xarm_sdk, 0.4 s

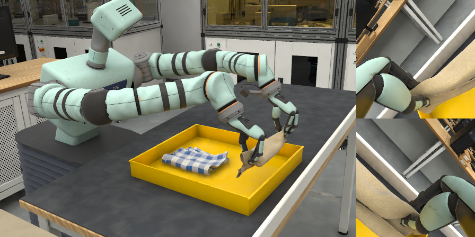R 778 -111 855, 0 0 -100, 100 -4 0, 0, tips 13 25 105, 18 38 104, 3 37 105. L 787 90 854, -1 0 -100, -100 4 1, 1, tips 13 -26 105, 18 -39 104, 6 -40 105. Base. Camera 1144 -932 1289, -55 77 -34, 82 56 -5
right.set_servo_cartesian([778.4, -111.0, 854.6, -179.8, -0.2, 87.6])
right.set_gripper_position(1)
right.move_thumb(13.1, 24.9, 104.7)
right.move_index(18.0, 37.6, 104.0)
right.move_middle(2.8, 37.4, 105.0)
left.set_servo_cartesian([786.5, 89.6, 854.2, 179.5, 0.2, -92.6])
left.set_gripper_position(5)
left.move_thumb(13.1, -26.4, 104.9)
left.move_index(17.8, -39.0, 104.5)
left.move_middle(5.5, -40.0, 104.7)
base.move(0.0, 0.0, 0.0)

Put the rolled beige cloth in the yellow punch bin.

right.set_servo_cartesian([749.6, -127.0, 789.1, -179.9, -0.2, 87.5])
right.set_gripper_position(0)
right.move_thumb(16.0, 57.2, 90.4)
right.move_index(14.2, 20.2, 93.7)
right.move_middle(5.1, 28.0, 99.3)
left.set_servo_cartesian([758.3, 74.2, 789.6, 180.1, 0.1, -92.6])
left.set_gripper_position(0)
left.move_thumb(16.5, -58.1, 90.2)
left.move_index(15.0, -20.3, 93.5)
left.move_middle(4.0, -31.0, 99.5)
base.move(0.1, -0.1, 0.0)
